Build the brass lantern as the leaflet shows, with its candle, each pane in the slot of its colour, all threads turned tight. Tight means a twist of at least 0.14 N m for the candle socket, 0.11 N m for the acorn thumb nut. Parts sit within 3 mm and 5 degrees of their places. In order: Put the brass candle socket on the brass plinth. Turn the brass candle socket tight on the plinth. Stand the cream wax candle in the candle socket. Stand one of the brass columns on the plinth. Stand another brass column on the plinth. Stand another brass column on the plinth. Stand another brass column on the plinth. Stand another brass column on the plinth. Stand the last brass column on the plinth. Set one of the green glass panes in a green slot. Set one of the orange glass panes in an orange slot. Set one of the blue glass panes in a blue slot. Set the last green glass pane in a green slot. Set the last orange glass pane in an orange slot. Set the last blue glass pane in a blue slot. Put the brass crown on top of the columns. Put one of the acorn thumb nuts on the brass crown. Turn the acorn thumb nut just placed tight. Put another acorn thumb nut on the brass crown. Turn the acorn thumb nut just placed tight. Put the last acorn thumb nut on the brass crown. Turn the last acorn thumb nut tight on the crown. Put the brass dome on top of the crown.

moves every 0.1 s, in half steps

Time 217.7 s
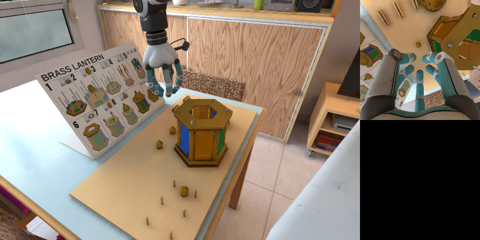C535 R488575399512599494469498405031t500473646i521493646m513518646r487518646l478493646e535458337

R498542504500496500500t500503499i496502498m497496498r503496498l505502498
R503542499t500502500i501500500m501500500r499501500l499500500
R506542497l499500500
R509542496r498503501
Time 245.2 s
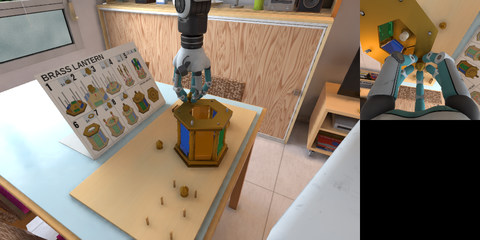C535 R508574390500600500455500589029t500477647i522493647m513519647r486518647l478493646e550444327

R500498500500392500500
R500498500500394500500
R503498499500394500500
R503498499501392498500
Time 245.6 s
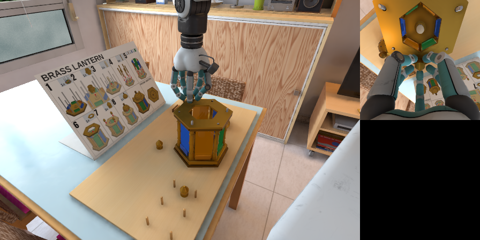C535 R508574390500600500405500530029t500477647i522493647m513519647r486518647l478493646e550444327

R503498499501392498500
R501498498500394500500
R503498499500394500500
R503498499500394500500
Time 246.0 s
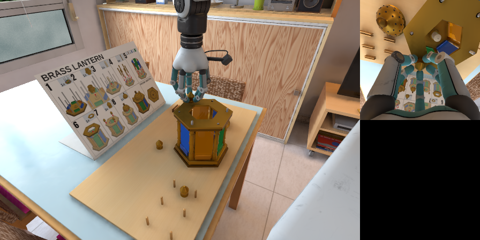C535 R507574390500600500407500462029t500477647i522493647m513519647r486518647l478493646e550444327

R503498499500392500500
R503500499500392500500
R503500499500394500500
R503498499500394500500t500501500i499500500m500499500r501500500
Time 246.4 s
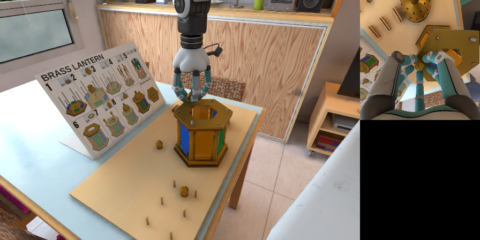C535 R508574390500600500462500407029t500477647i522493647m513519647r486518647l478493646e550444327

R501498498500392500500t500504500i496501500m498496500r503497500l504501500
R501498498500394500500t500505500i495501500m497496500r503496500
R503498499500422500500t500505500i495502500m497496500r503496500l505501500
R503498499500462500500t500501500i494502500m497496500r503495500l505502500
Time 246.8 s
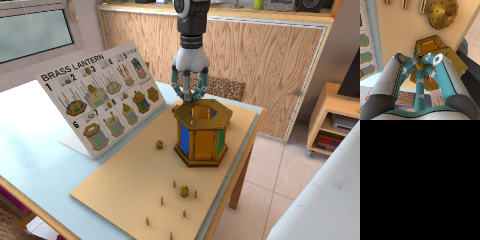C535 R508574390500600500535500406021t500482647i518495647m511515647r489515647l482494647e550444327

Ri499500500m497495500r502497500l505502500
Rt500505498i495501497m497496497r503496497l504502497
Rt500509496i489503494m494492494r506492494l509503494
R502500501500528500500t500513493i483505490m491488490r509488490l514505490
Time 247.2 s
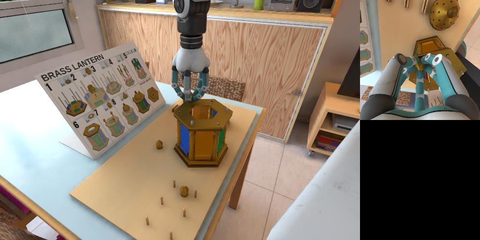C535 R508574390500600500537500407018t500482647i517495647m510514647r490514647l483494647e550444327

R503498499500572500500r509488491
R503496499502600501500t500511494m491488491l514504492
R503496499502606501500
R503496499500606500500
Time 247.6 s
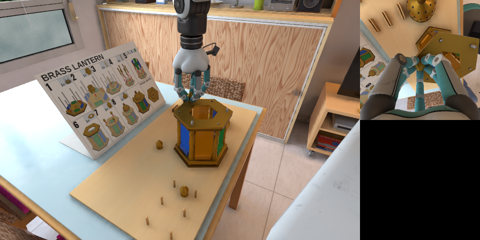C535 R508575390500600500474501403017t500483646i516495647m510514646r490514646l484495646e550444327

R503496499499606502500
R503496499499608502500
R503496499500608500500
R503496499500608500500
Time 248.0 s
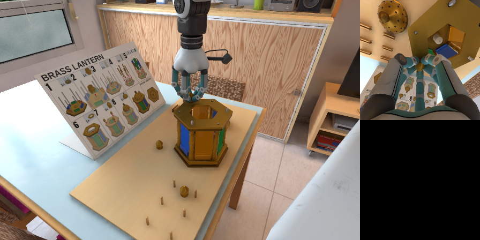C535 R508575390500600500413500451018t500483646i516495647m510514646r490514646l484495646e550444327

R503496499500606500500
R503496499500606500500
R503496499500608500500
R503496499500608500500
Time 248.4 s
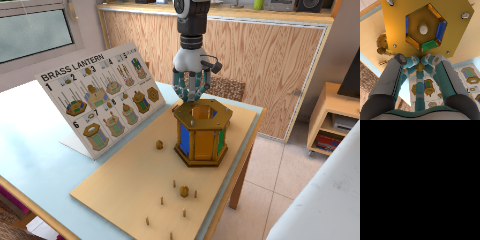C535 R508575390500600500407500537018t500483646i516495647m510514646r490514646l484495646e550444327

R503496499500606500500
R503496499500606500500
R503496499502608501500
R503496499502608501500
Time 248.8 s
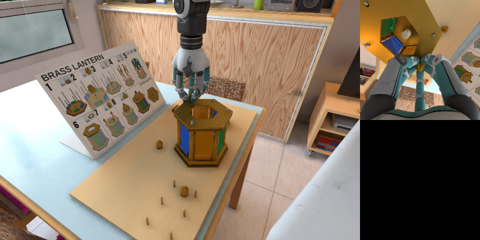C535 R507575390500600500453500588018t500483646i516495647m510514646r490514646l484495646e550444327

R503496499500608500500
R503496499499606502500
R503496499500606500500
R503496499500608500500
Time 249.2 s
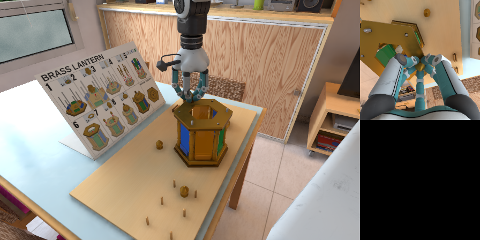C535 R507575390500600500539500592018t500483646i516495647m510514646r490514646l484495646e550444327

R503496499500608500500
R503496499502608501500
R503496499500606500500
R503496499500606500500
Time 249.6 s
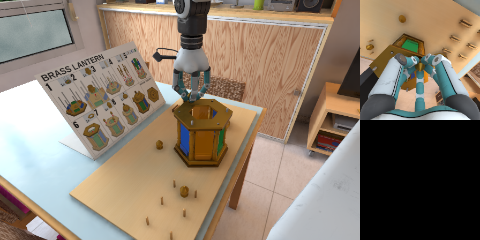C535 R508575390500600500593500537017t500483646i516495647m510514646r490514646l484495646e550444327

R503496499500608500500t500506497i491503495m495493496r505493496l508502496
R503496499500608500500t500501500i499500500m500499500r501499500l501500500
R503496499500606500500t500499500i501500500m500501500r500501500l499500500
R501498498500606500500m500501500r500501500
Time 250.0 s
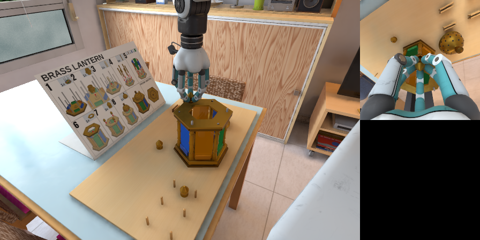C535 R508574390500600500591500459021t500481647i518494647m511515647r489515647l482494647e550444327

R501498498500582500500t500499499i500500499m500501499r499500499l500500499
R503498499500502500500i501500499m500501499r499500499l499499499
R503498499500428500500t500496499i503499499m502503499r497503499l496498499
R503498499500398500500t500497500i503499500l497499500
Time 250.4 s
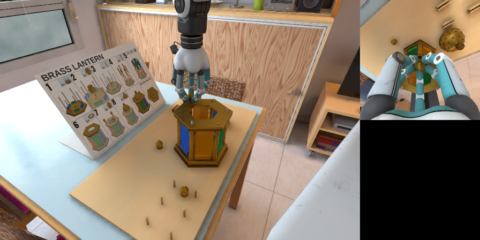C535 R508574390500600500595500469025t500479646i520494646m512517646r488517646l480493645e550444327

R503498499500392500500i503499500r499502500
R503498499500392500500m501501501
R501498498500394500500t500499500r500500501
R500498500500394500500
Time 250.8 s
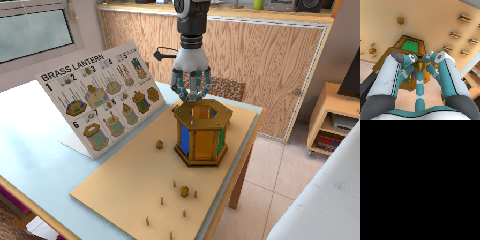C535 R507574390500600500589500546029t500477646i522493646m514519647r487518646l479493646e550444327

R502500501500392500500
R503500499500392500500l499500501
R503498499499394502500
R503498499499394502500
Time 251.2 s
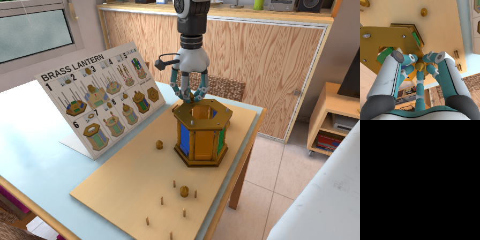C535 R507575390500600500529500596029t500477646i522493646m513519647r487518647l478493647e550444327

R503498499500392500500r500501500
R503498499500392500500
R503498499500394500500
R503498499500394500500
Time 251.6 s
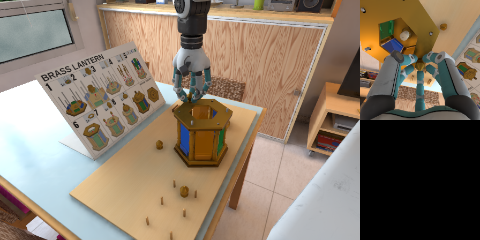C535 R508575390500600500460500592030t500477646i522493646m513519647r487519647l478493647e550444327

R501498498500392500500
R500498500500392500500
R502498501500394500500
R503498499500394500500
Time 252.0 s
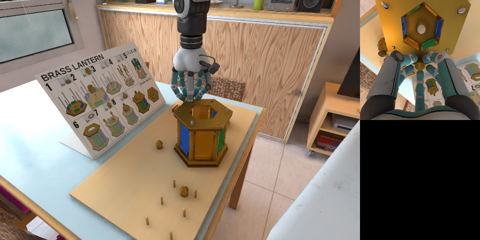C535 R507574390500600500407500536030t500477646i522493646m513519647r487519647l478493647e550444327

R503498499500394500500
R503498499500392500500
R503498499500392500500
R503498499500394500500
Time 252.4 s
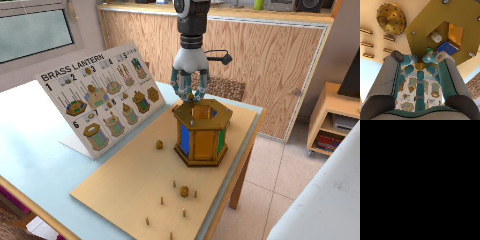C535 R508574390500600500414500450030t500477646i522493646m513519647r487519647l478493647e550444327

R501498498500394500500
R501500498500392500500
R503500499500392500500
R503498499500394500500t500501500i499500500m499499500r500498500l502500500
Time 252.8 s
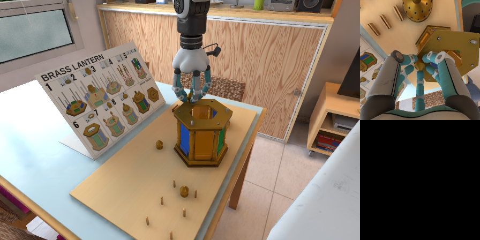C535 R507575390500600500466500406030t500477646i522493646m513519647r487519647l478493647e550444327

R503498499500394500500t500504500i496501500m497496500r503496500l505501500
R503498499500396500500m497496500r503496500l505502500
R503498499499428502500t500504500i496501500m497495500r503496500l506502500
R503498499499470502500t500504500i495502500m497495499r503495499l506502499
